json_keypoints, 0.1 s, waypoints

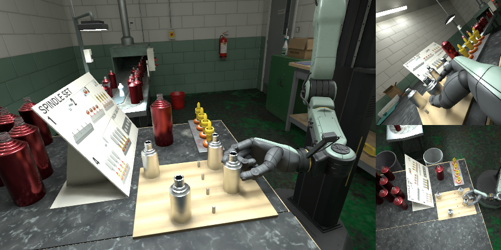R 615 314 73, 96 24 -14, 26 -96 12, 30, tips 20 23 149, 20 91 150, 8 52 89, -13 48 79. Base. Camera 849 704 391, -25 -88 -41, -96 29 -4
{"arm": {"points": [499.3, 285.3, 88.8, 608.4, 337.8, 69.5, 621.1, 290.3, 75.6], "thumb": [19.7, 22.8, 148.6], "index": [19.6, 90.8, 149.8], "middle": [8.3, 52.2, 89.2], "ring": [-13.3, 48.4, 79.4]}, "base": [0.0, 0.0, 0.000]}

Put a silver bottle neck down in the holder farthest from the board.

{"arm": {"points": [506.5, 286.3, 85.0, 616.5, 334.6, 65.9, 626.9, 295.8, 70.8], "thumb": [19.6, 28.9, 148.7], "index": [19.7, 83.6, 149.8], "middle": [8.2, 52.1, 89.1], "ring": [-13.3, 48.4, 79.5]}, "base": [-0.2, 0.0, 0.000]}
